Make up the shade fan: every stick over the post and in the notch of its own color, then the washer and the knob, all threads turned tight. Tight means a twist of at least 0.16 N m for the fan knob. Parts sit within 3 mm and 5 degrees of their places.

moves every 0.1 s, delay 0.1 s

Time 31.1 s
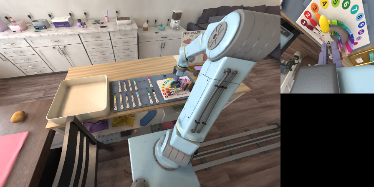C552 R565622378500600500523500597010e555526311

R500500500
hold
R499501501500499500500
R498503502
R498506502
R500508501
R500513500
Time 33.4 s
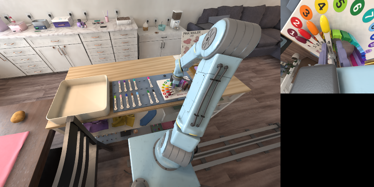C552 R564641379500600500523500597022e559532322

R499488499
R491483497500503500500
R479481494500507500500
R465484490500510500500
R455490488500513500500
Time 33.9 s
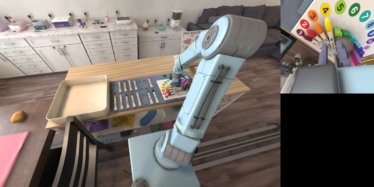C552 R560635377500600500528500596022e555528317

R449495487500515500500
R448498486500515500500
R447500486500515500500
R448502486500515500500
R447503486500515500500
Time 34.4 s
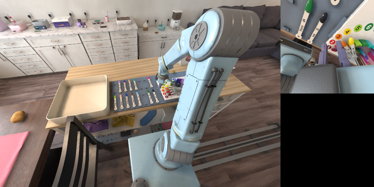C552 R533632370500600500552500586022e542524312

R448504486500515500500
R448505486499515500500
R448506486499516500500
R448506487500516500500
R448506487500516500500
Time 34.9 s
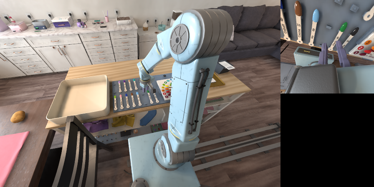C552 R505634363500600499574500567022e530525312

R448507486500515500500
R449508486500515500500
R449508487500515501500
R448509487500515501500
R450510487500514500500
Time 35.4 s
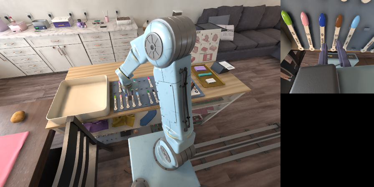C552 R476638355500600500590500543022e515528314

R454509487500514500500
R462509490500512500500
R474508493500508500500
R486505496500504500500
R494502498
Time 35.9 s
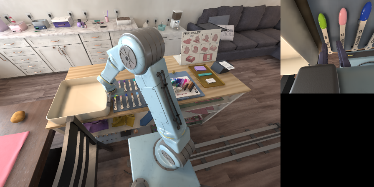C552 R454643349500600500598500522022e500534314

hold
hold
hold
R501507501
R502514501
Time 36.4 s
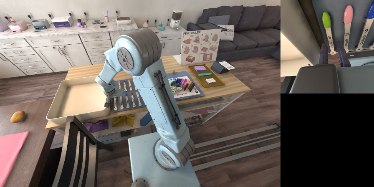C552 R452644349500600500598500521022e498535314

R502513501
R502506501
hold
hold
R500500500500500500478
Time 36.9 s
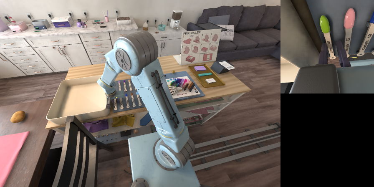C552 R453648349500600500598500521022e497537316

hold
hold
hold
hold
hold
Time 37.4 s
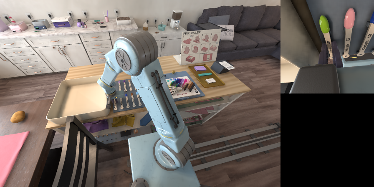C552 R453648349500600500598500521011e497537316

R500499500
R502492500
R506485502500499500500
R520480506500496500500
R534479510500492500500
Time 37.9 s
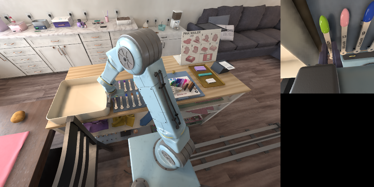C552 R455644350500600500597500522010e499535315

R544480512500490501500
R548483513500489500500
R549485514500489500500
R550486514500489500500
R550487514500489500500
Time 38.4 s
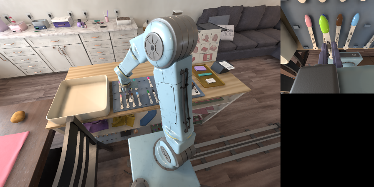C552 R480634357499600500591501541010e516527312

R551488515500489499500
R550489515500489499500
R550489515500488500500
R551490514500488500500
R551490514500489500500
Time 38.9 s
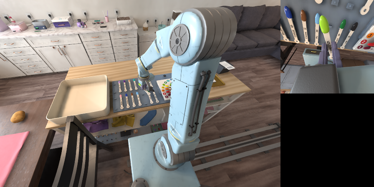C552 R505628364500600500582500558010e530523308

R550491515500489500500
R551491515500488500500
R551492515500488500500
R551493515500488500500
R550494515500488500500
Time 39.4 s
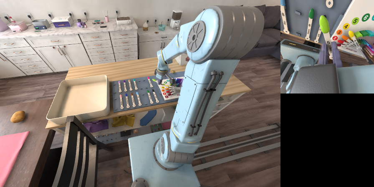C552 R536623373500600499566501575010e540523308

R550494515500489500500
R550496514500489500500
R544498512501490500500e521506509
R533502510501492499500
R522504506500495499500
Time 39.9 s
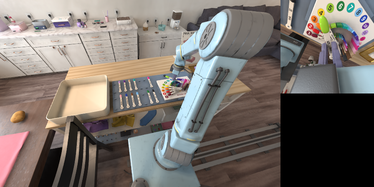C552 R562621380500600500549500587010e550525312

R509503503
R503501501
hold
hold
R499501501
R498503503
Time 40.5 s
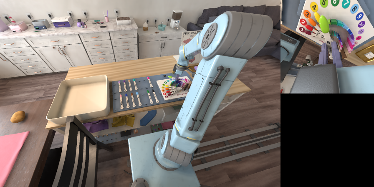C552 R566622381500600500547500588010e553527314

R498506503
R499508501
R500512500
R500517500
R500523500
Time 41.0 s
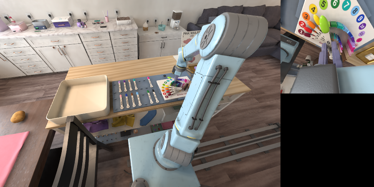C552 R565626382500600500547500588010e554528317

R500526500
R500524500
R500520499
R500513500
R500508500
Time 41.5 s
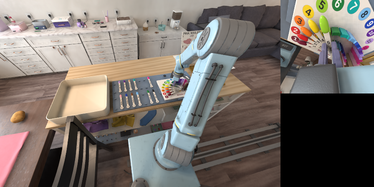C552 R565638382500600499547500588010e556532323

R500504500
hold
hold
R500500500500500501511
hold
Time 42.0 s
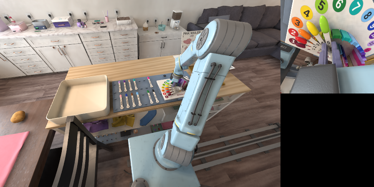C552 R565640382500600500547500588011e556532324

R500500500500500500500
hold
R500496500
R499488499
R493484496500504500500
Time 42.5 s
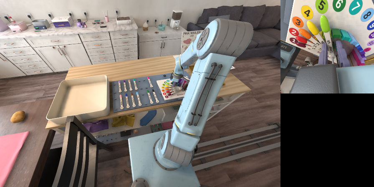C552 R565639382500600500547500588022e556532324

R482484492500509500500
R469489488500515500500
R459497484500521500500
R454503481500524500500
R451507480500525500500
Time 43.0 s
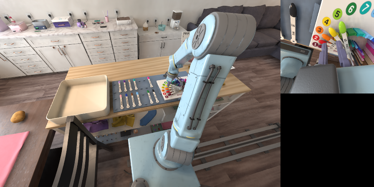C552 R550634376500600500568500573022e548527317

R451510480499525500500
R451512481499525500500
R454513481500524500500
R459513483500521500500
R468513487500517500500
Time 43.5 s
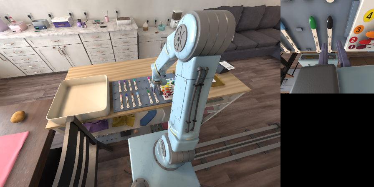C552 R524640366500600500594500535022e535526314

R478511492500511500500
R488507495500506500500
R496503498
R499501500500501500500
hold
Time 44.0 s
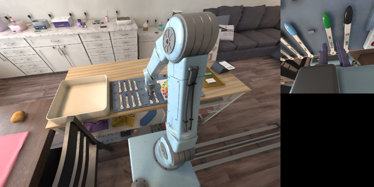C552 R516644362500600500598500521022e528527315

hold
R501507500
R502514500
R502513500
R502506500
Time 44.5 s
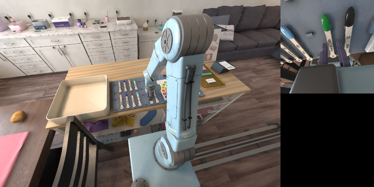C552 R516648362500600500598500521022e528528318

hold
hold
R500500500500500500478
hold
hold
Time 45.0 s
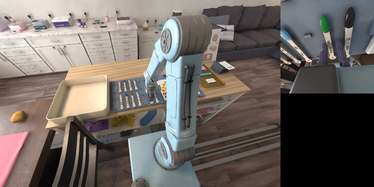C552 R516648362500600500598500521017e527529319

hold
hold
hold
R500498500
R502490501500499500500
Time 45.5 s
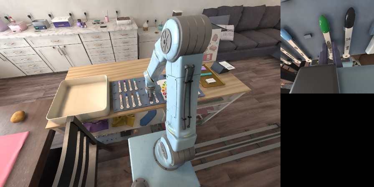C552 R516648362500600500598500521010e527529319

R506481503500497500500
R517473508500494500500
R530470513500490500500
R539471517500486500500
R542474519500485500500
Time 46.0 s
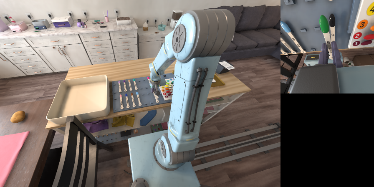C552 R526636366500600500595500532010e533525312

R544477520500484500500
R545480520500484500500
R547481520500484500500
R547483520500483500500
R544487520500484500500
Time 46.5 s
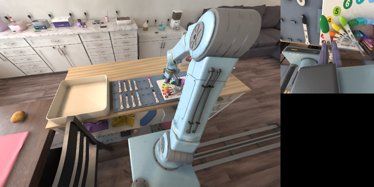C552 R550624377500600500581500559010e543524311

R540492518500486500500
R529498513500489500500
R518502508500493500500
R508503504
hold
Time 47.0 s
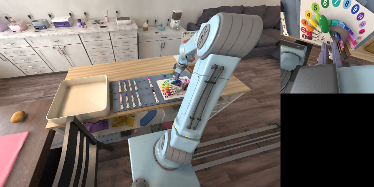C552 R567622384500600499567501574010e552527316

hold
hold
R500502501
R500503503
R500505503
R500509501
